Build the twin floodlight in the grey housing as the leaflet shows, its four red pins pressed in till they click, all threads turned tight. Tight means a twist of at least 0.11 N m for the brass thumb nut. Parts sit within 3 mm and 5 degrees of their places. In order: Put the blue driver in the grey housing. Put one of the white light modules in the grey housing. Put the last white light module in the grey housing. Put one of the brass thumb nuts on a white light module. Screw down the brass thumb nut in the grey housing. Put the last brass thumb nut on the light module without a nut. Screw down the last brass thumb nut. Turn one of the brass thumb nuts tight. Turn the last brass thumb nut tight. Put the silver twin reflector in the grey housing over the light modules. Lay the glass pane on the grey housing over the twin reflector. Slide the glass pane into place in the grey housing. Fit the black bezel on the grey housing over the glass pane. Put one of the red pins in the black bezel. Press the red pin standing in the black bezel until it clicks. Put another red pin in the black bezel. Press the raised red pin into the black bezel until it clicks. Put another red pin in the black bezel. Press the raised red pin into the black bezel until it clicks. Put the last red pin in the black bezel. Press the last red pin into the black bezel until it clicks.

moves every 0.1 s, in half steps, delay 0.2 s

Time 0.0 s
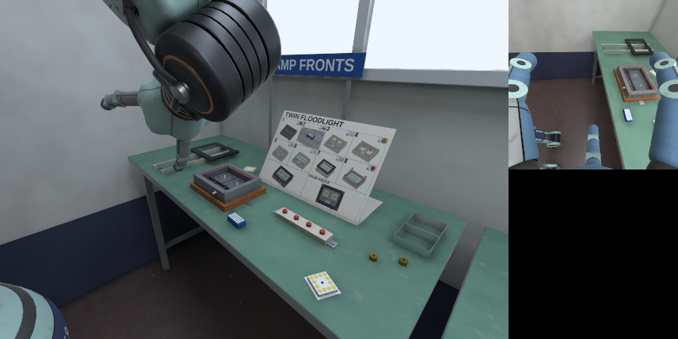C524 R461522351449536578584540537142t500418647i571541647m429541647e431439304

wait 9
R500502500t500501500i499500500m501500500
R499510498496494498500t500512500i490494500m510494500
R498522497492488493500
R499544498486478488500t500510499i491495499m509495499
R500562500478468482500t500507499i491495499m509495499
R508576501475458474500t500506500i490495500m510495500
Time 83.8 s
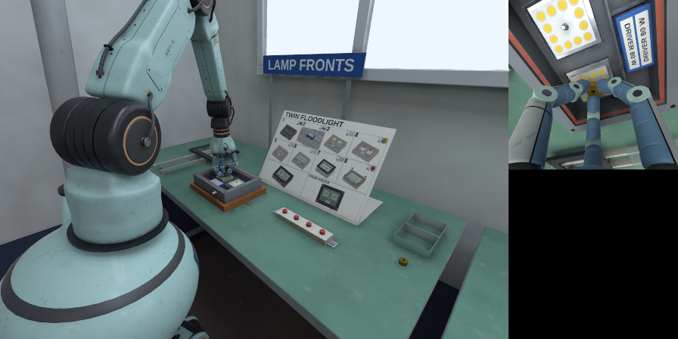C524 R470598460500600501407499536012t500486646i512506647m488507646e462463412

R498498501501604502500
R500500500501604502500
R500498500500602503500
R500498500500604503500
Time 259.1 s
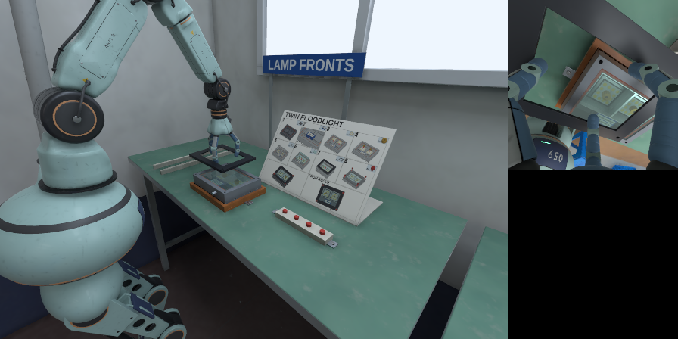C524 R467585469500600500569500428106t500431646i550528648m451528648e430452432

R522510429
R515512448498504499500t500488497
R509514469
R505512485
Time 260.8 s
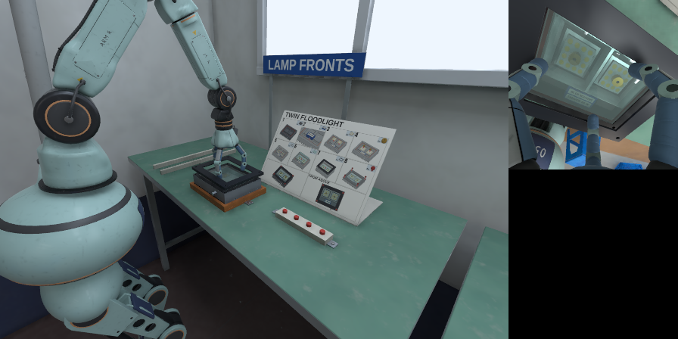C524 R473589450500600499566500425106t500431647i549528648m451528648e435452426

R500508500
hold
R500502500
hold
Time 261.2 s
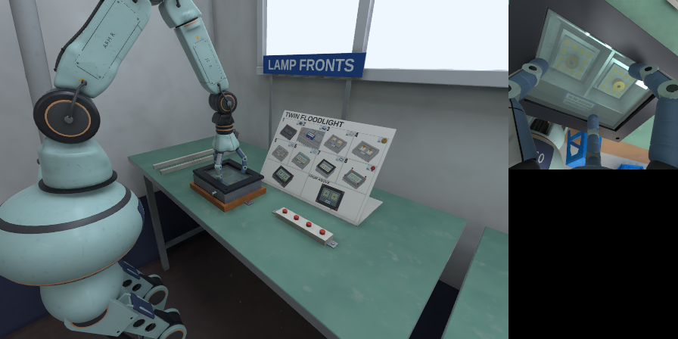C524 R473592450500600500566500425106t500431647i549529648m450528648e437454427

Rt500512500i511502497m489502497
Rt500515500i503500498m498500498
Ri500498499m501499499
Rt500503500i497497500m503498500
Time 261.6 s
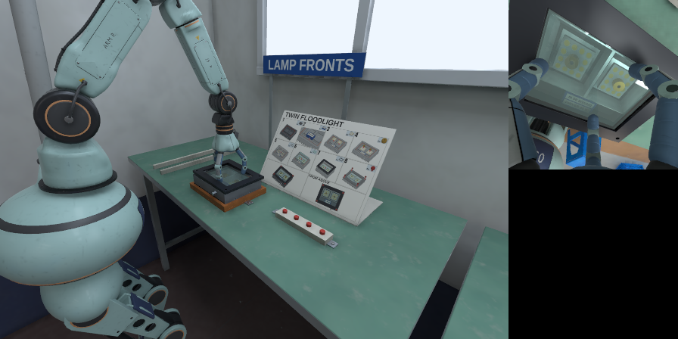C524 R473593450500600500566500425103t500436647i549530647m450529647e438454427

Rt500500499i497498500m503498500
Rt500501500
Rt500503500
Rt500516499i478487497m522487497
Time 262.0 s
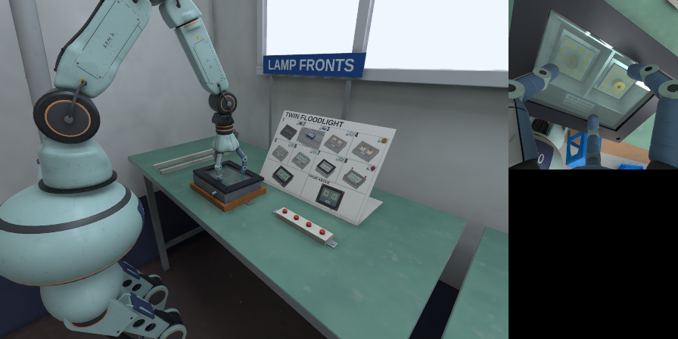C524 R473593450500600500566500424093t500445646i547527647m453527647e438454427

Rt500501500i499500500m501500500
Ri504502500
hold
hold
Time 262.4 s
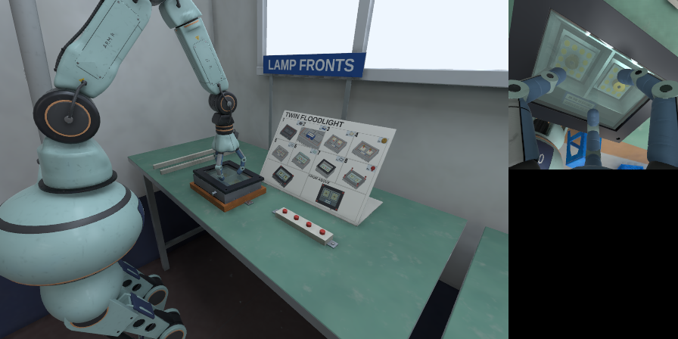C524 R473593450500600500566500424070t500454646i535521646m464520646e438454427

hold
hold
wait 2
R492500504
R483500506500498500500
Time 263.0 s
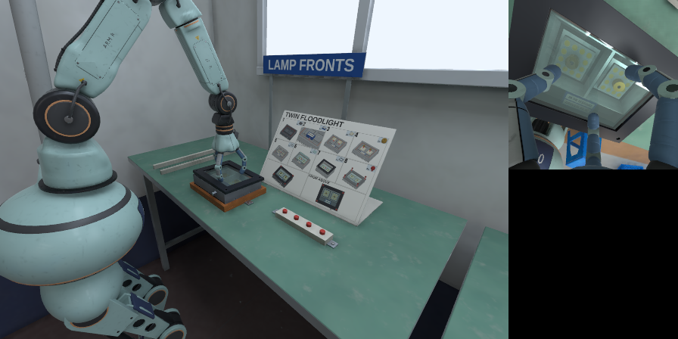C524 R473593450500600500566500424089t500447647i545526647m455526647e438454427

R480498508
R483498506
R487500506
R489500507
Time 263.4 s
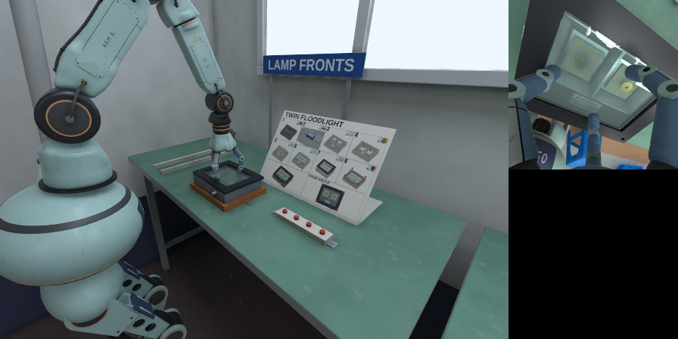C524 R469592452500600500566500425089t500447647i545526647m455527647e436453428

R490500505
R492500504
R496500501
hold
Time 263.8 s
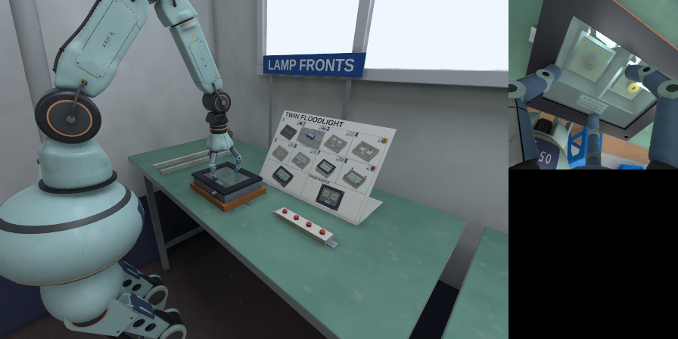C524 R468592453500600500566500425089t500447647i545526647m455527647e435453428

hold
hold
R500490500t500498500
R503478499
R519464490t500499500
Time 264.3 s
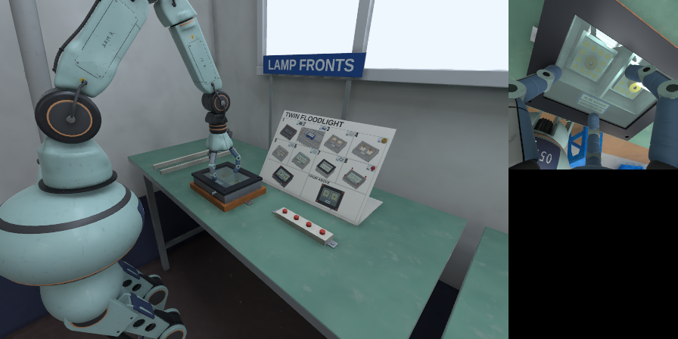C524 R467592453500600500566500425089t500448647i545526647m455527647e434452428

R534454483
R526454488t500501500
R510462497
R500474500
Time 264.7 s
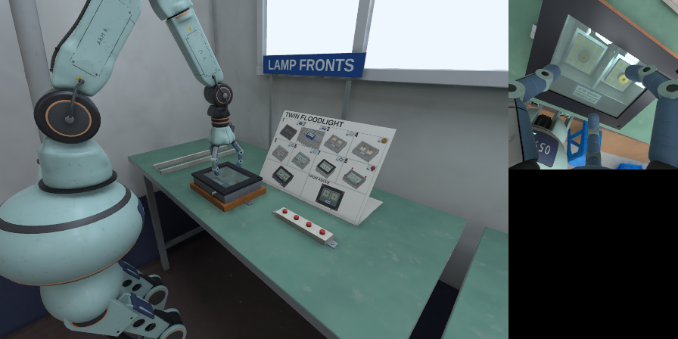C524 R471585451500600500566501425090t500446647i545526647m455527647e432449424

R500484500
hold
R500498500
hold
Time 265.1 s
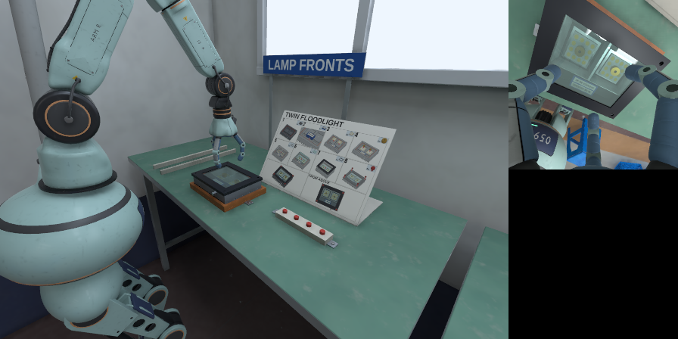C524 R472579450500600500566500425089t500447647i545526647m455527647e429447421

hold
R510500491t500506500i495497500m505497500
R522500480t500512497i490494496m510494496
R541502464500502500500t500512495i490494495m510494495
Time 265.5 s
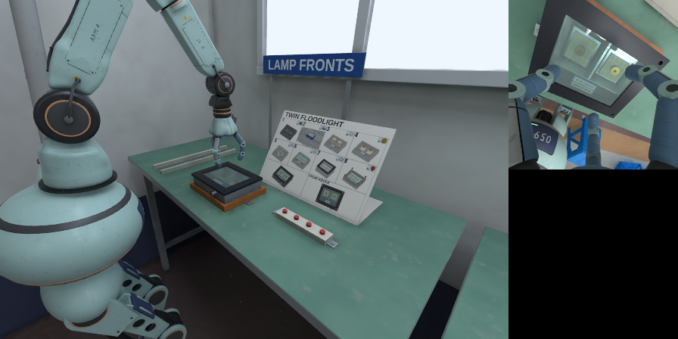C524 R473579449500600500566500425087t500448647i545526647m455526647e429447421

R559506449498504499500t500511491i489494490m511493490
R574514437498504499500t500512489i489494489m511493489
R580520431t500512492i490494492m510494492
R582524428501502498500t500508495i491495496m509495496
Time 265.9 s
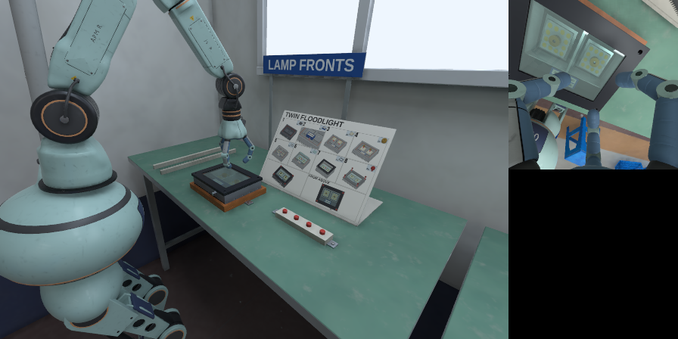C524 R482580441499600500565500424057t500463639i532518639m469518639e433448419

R582528428i492495499m508495499
R582534428498500499500t500502499i495497499m505497499
R580538431t500504500i496498500m503498500
R577542434499498497500t500505500i498499500
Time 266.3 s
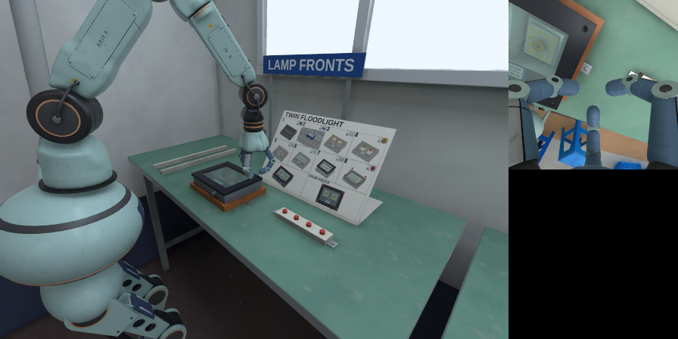C524 R502586423499600500564501423033t500473632i520511633m480511633e448456413

R571546439499496497500t500504499i497499498m503499498
R558546447t500509495i489494492m511493492
R545542459499498497500t500502499i496497498m505497498
R528534476499498497500t500507497i491494495m510494495
